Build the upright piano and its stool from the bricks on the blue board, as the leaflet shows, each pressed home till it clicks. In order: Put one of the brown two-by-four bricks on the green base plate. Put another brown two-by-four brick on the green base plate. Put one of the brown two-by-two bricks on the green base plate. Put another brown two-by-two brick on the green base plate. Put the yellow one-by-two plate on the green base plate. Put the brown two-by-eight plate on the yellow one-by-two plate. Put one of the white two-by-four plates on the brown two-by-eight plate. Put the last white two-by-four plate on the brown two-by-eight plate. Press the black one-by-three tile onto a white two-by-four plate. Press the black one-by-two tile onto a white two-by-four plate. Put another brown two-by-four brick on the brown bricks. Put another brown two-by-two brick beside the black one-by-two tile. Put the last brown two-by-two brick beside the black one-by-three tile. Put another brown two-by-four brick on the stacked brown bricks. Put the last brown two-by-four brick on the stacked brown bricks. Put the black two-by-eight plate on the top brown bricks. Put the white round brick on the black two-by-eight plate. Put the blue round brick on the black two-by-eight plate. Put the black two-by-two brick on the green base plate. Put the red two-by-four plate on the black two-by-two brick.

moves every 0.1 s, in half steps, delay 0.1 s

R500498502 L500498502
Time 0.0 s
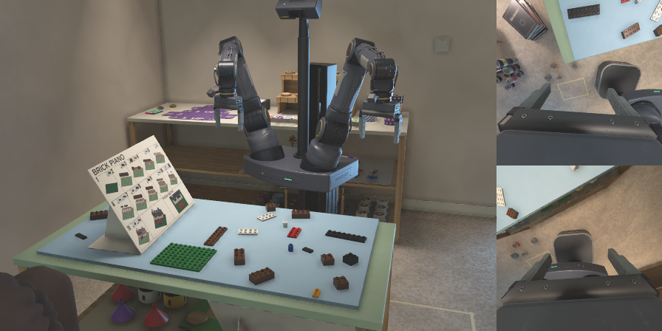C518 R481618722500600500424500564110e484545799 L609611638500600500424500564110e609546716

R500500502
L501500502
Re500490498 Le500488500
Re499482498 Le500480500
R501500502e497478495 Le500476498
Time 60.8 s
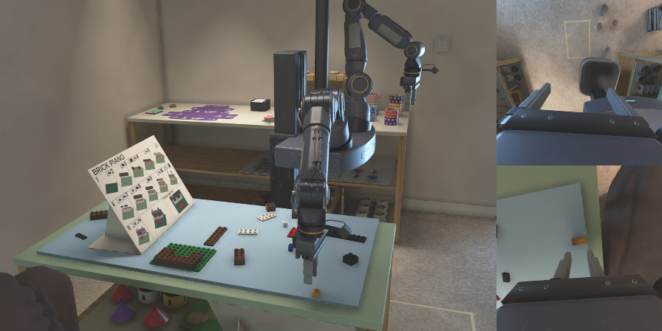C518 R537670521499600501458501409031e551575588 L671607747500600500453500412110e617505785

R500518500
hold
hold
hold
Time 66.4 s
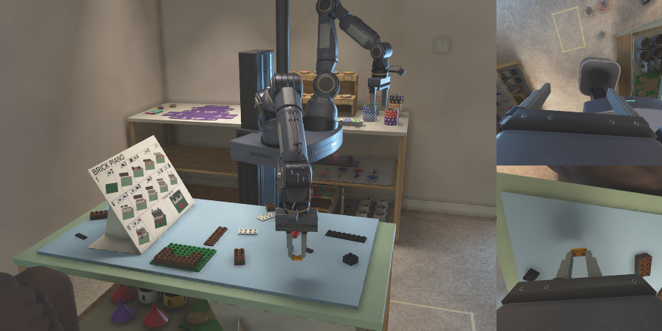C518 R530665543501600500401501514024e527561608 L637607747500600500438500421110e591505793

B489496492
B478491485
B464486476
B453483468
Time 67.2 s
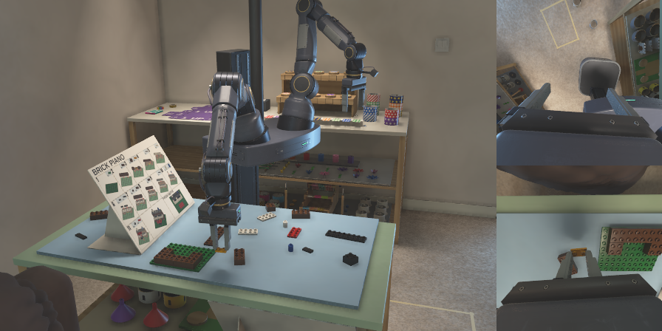C518 R473665559501600500404501528024e481561622 L608607745500600500428500431110e569505797

B468489478
B483494488
hold
hold
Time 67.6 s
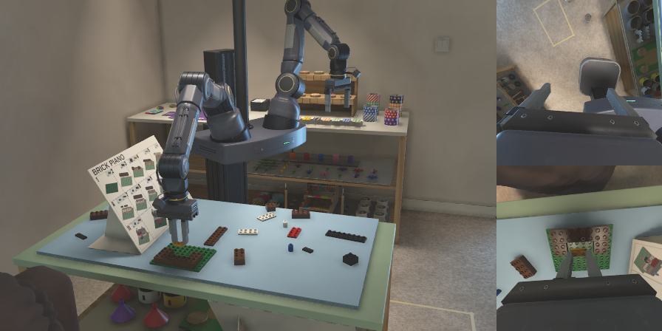C518 R447665569501600500406501534024e459561632 L594607746500600500423500436110e559505800

hold
hold
hold
hold
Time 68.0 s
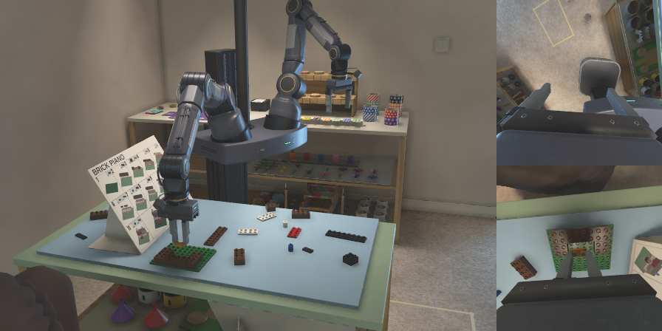C518 R448665569500600500406500534024e460561631 L595607745500600500423500436110e560505800

hold
hold
R497508503
R497520505500502500500
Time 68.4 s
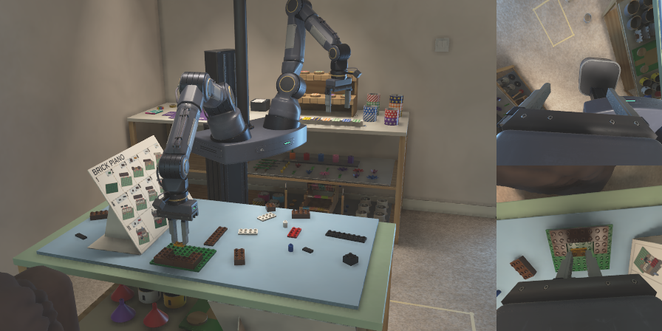C518 R447665569501600500406500534024e459561632 L595607745500600500423500436110e559505800

R497522503
R500516502
R500510502
hold
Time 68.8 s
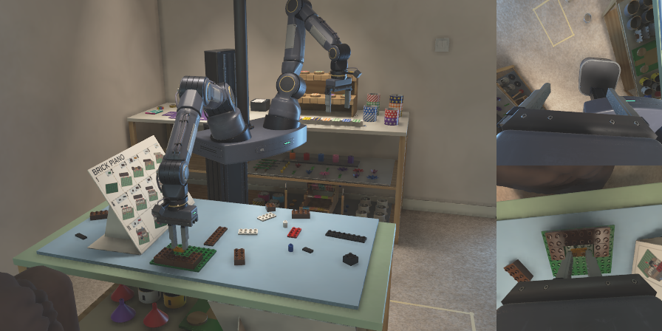C518 R447670569501600500406500535024e459564631 L595607745500600500423500436110e559505800

hold
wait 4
R501502502
R501510502
R501518502
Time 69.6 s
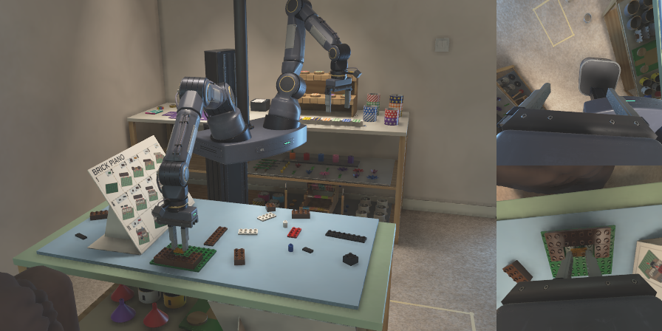C518 R447671569501600500406500535024e459565631 L595607745500600500423500436110e559505800

R500520502
R500516502
R500510500
R500508500
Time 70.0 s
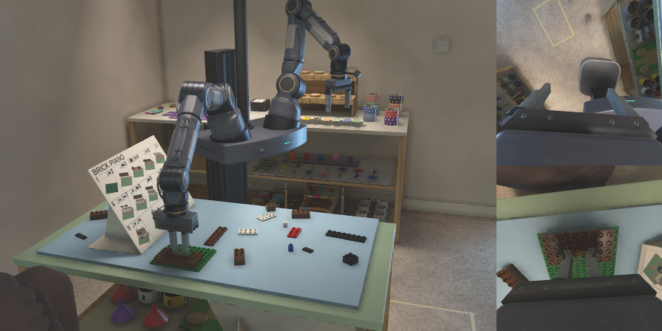C518 R447675569501600500406500535024e459568630 L595607745500600500423500436110e559505800

R500506500
hold
R500500502
hold
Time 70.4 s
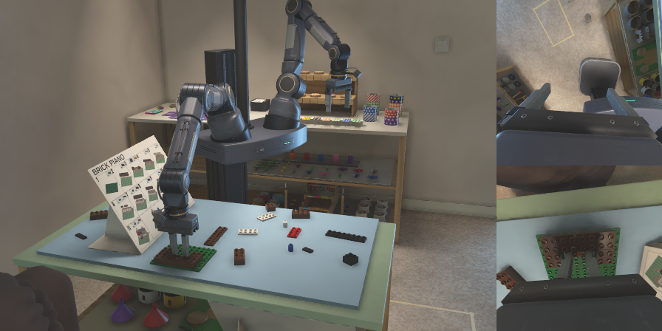C518 R447676569501600500406500535024e459570629 L595607745500600500423500436110e559505800

hold
R500504502
R500508502
R500510502
R500508502
hold
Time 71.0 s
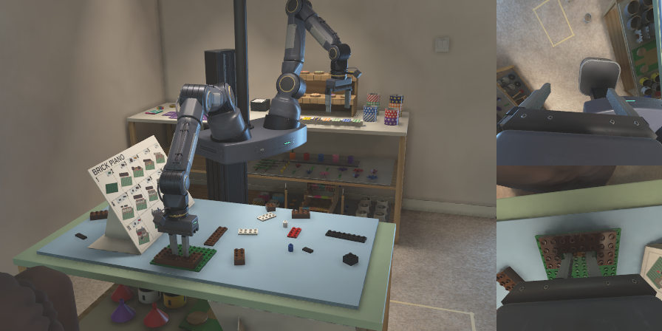C518 R447677569500600500406500535024e459570629 L595607745500600500423500436110e559505800

hold
R500502502500498500510
R501498502500498500506
R501496502
hold
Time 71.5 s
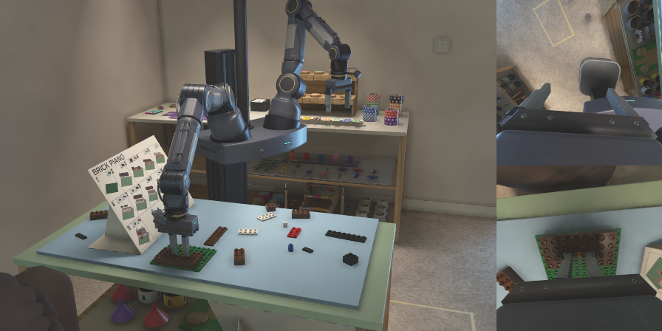C518 R447677569500600500406500534024e459570629 L595607745500600500423500436110e559505800

hold
hold
hold
R499472504
R504446509
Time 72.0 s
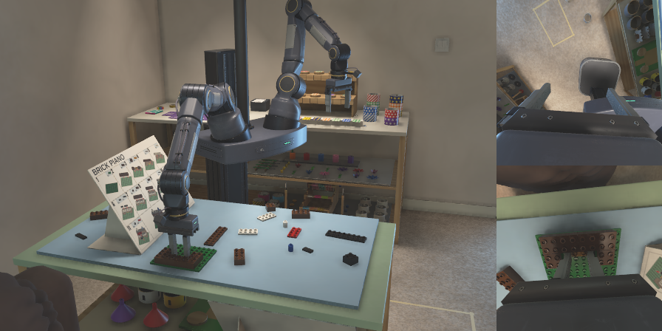C518 R447676569500600500406500534030e459570629 L595607745500600500423500436110e559505800

R519430531
R537436559
R553460585
R565486603500502500500
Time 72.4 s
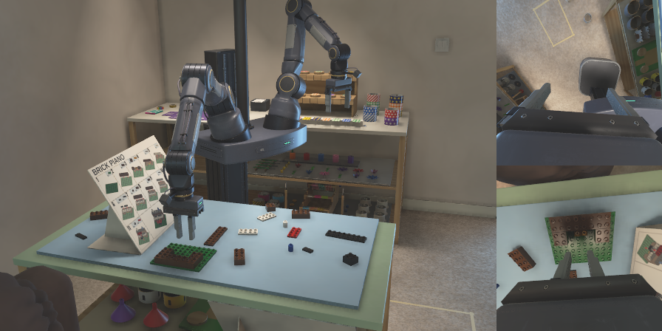C518 R452663577500600500406500534030e461555633 L595607745500600500423500436110e559505800

R572508610
R566522607
R554536590
R541546568
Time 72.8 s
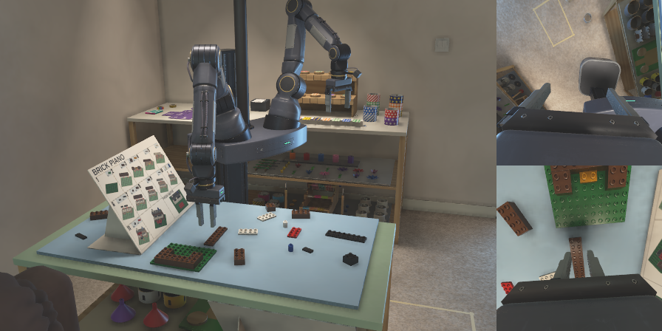C518 R467666599500600499406501535030e468541640 L595607745500600500423500436110e559505800

R523546539
R509538515500500500500
R501520504
hold
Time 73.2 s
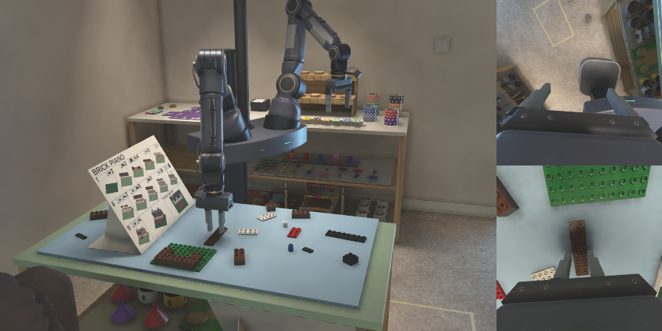C518 R471675606500600500406500535030e472544638 L595607745500600500423500436110e559505800

R500498502
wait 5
R498504501500498500500
R498510501500496500500
R500512502
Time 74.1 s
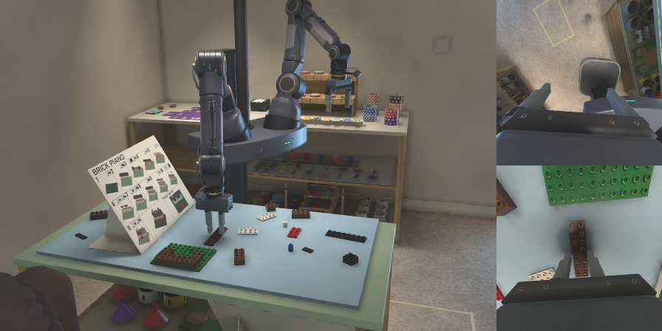C518 R471676606500600500406500534030e472545637 L595607745500600500423500436110e559505800

R500508500
R500504500
R500502502
hold
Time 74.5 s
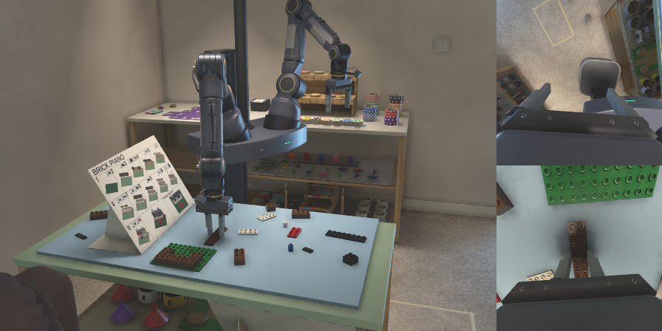C518 R471678606500600500406500533030e472547636 L595607745500600500423500436110e559505800

hold
R500498502500500500483
hold
hold
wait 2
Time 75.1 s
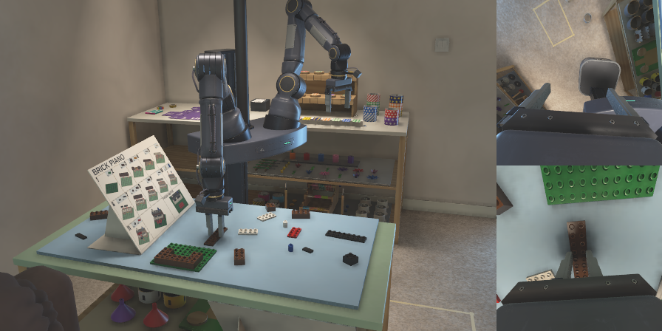C518 R471679606500600500406500534026e472547636 L595607745500600500423500436110e559505800

hold
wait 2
R498480500500506500500
R495462495500516500500
R488454483500534500500
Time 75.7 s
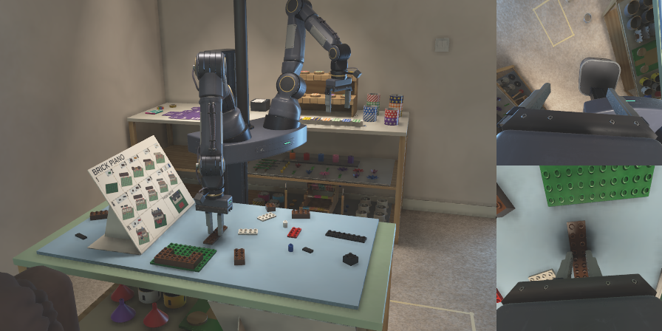C518 R471676606500600500407500537025e472546637 L595607745500600500423500436110e559505800

R480452472500552500500
R475456461500560500500
R470466455500560500500
R467474451500560500500
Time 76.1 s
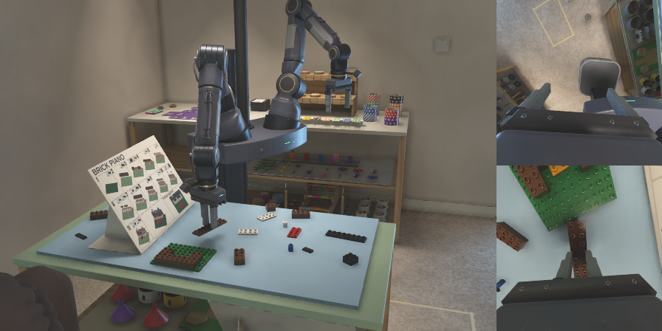C518 R467667600500600500424500565025e473541639 L595607745500600500423500436110e559505800

R465480448500560500500
R463484448500562500500
R463486448500562500500
R464490446498562501500
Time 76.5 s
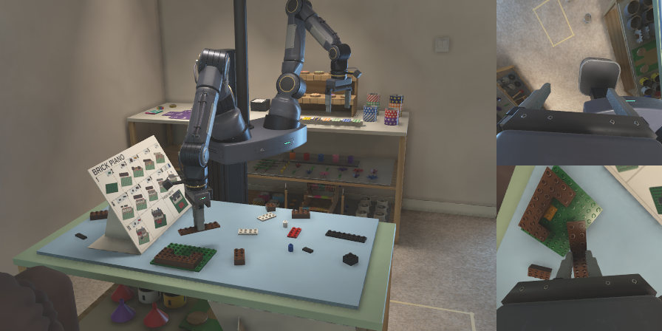C518 R459663587500600501466500594025e474545637 L595607745500600500423500436110e559505800

R463494448498560501500
R463500448500560500500
R467506451500556500500
R471516458498550500500
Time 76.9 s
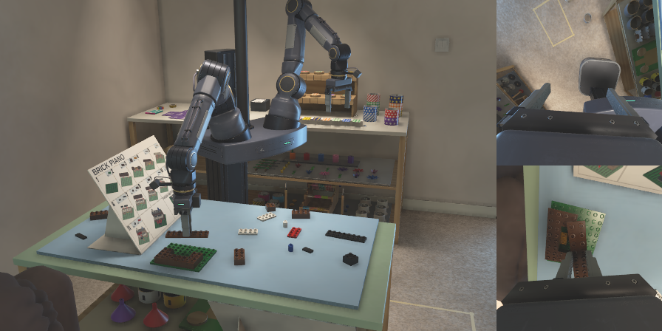C518 R452662577500600500505500600025e474554633 L595607745500600500423500436110e559505800

R480526472498540500500
R487530485500524500500
R495528495
R500516500498500501500
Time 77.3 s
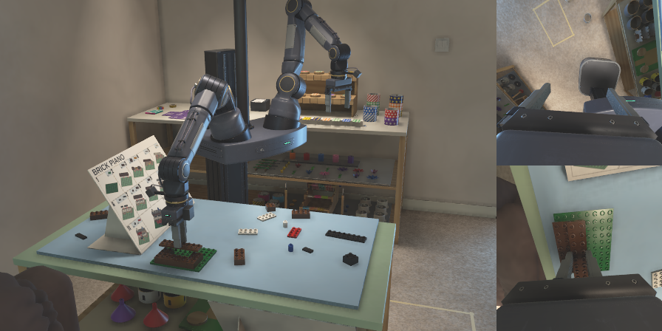C518 R447668569500600501535499594025e472565630 L595607745500600500423500436110e559505800

hold
hold
hold
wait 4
R499504504
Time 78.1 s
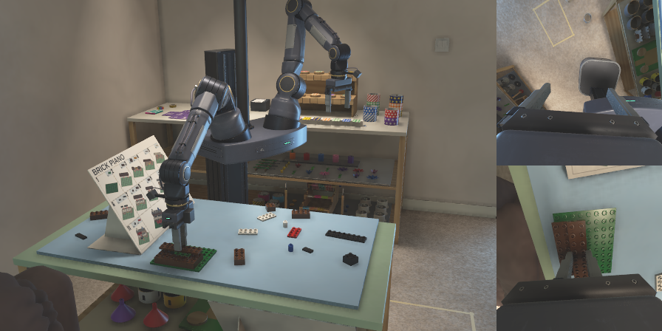C518 R447670569500600500535500594025e472566629 L595607745500600500423500436110e559505800

R499508504
R500508502
R500504500500502500500
hold
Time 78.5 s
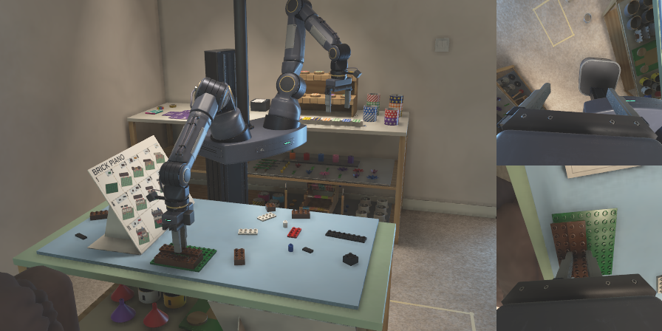C518 R447671569500600500535500594025e472567629 L595607745500600500423500436110e559505800

R500500502500500500500
R501500502
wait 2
R501510502
R501520502
R501526502
R501530502
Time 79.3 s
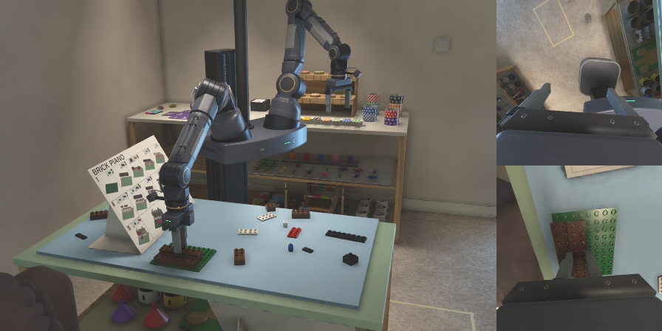C518 R447671569499600500535500594025e471568629 L595607746500600500423500436110e559505800

hold
hold
hold
R500512502500500498510
R500500502500500498506
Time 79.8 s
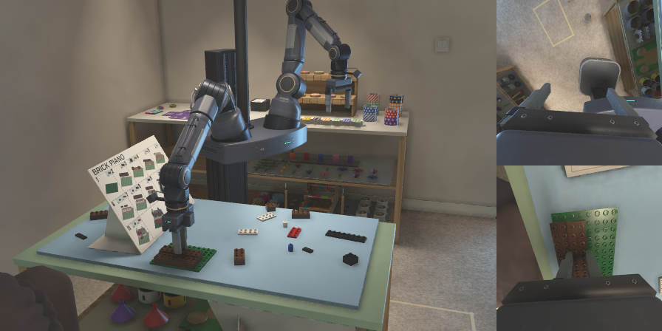C518 R447672569499600500535500594025e471569629 L595607746500600500423500436110e560505800

R500498502
hold
R499496504
hold
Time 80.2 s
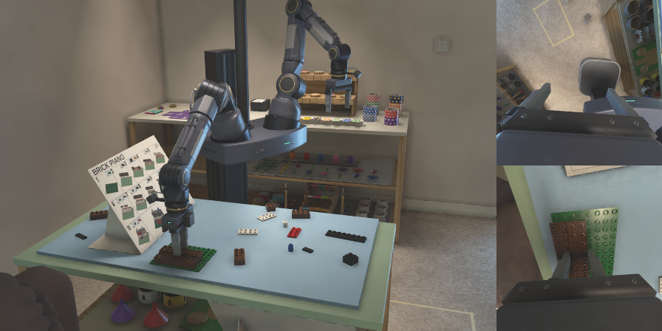C518 R447672569500600500535500594035e471569629 L595607745500600500423500436110e559505800

hold
hold
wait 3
R507472506500498500500
R517450515500496500500
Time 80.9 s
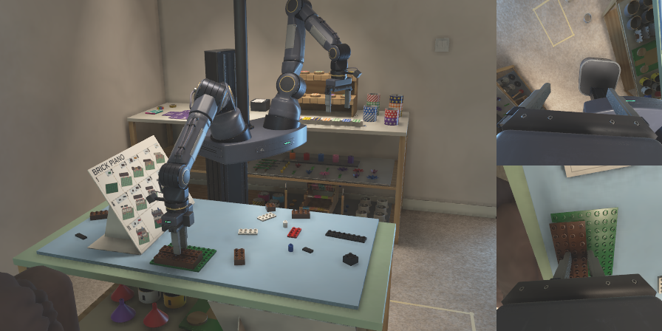C518 R447672569500600500535500594031e471568629 L595607745500600500423500436110e559505800

R544444538500492502500
R572456565500488502500
R593476581500486500500
R598494586502486500500
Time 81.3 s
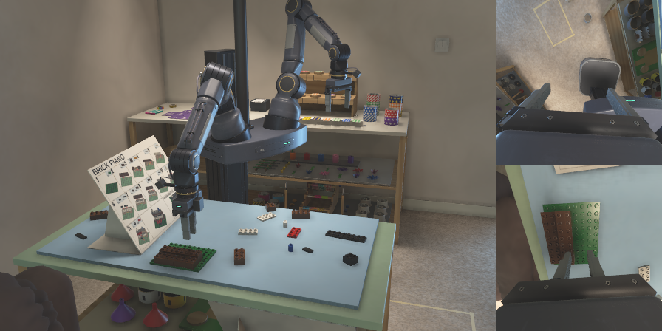C518 R456662577500600500530501595031e478553634 L595607745500600500423500436110e559505800

R602506587502484500500
R600512587500484498500
R598518586500486498500
R593524581500486500500
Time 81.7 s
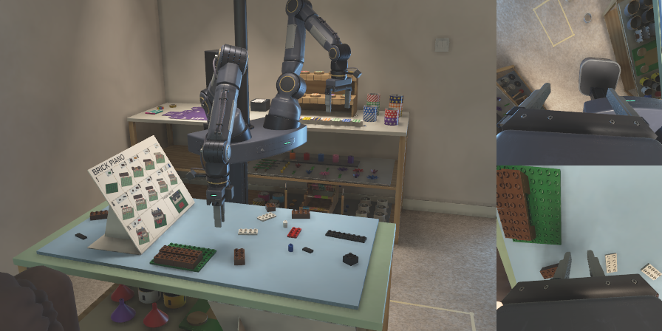C518 R478663596500600500518500598031e490542642 L595607745500600500423500436110e559505800

R580536569502488500500
R559544554502490500500
R535546533
R513538514
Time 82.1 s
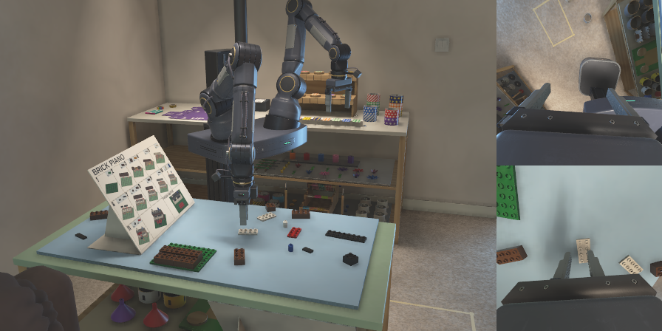C518 R495670610499600500509500600031e500542645 L595607745500600500423500436110e559505800

R501522502
hold
hold
hold
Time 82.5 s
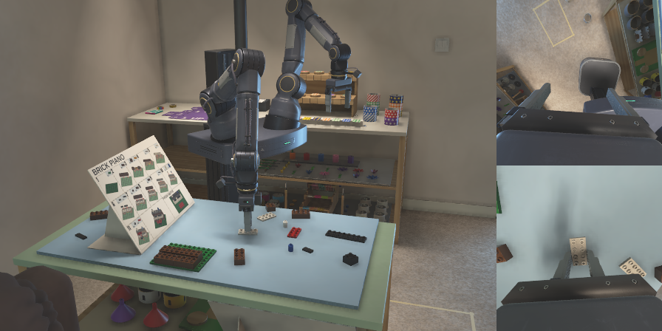C518 R497676612499600500509500600031e502546643 L595607745500600500423500436110e559505800

hold
hold
R498500501
hold
R498498501500498500500
R498498500
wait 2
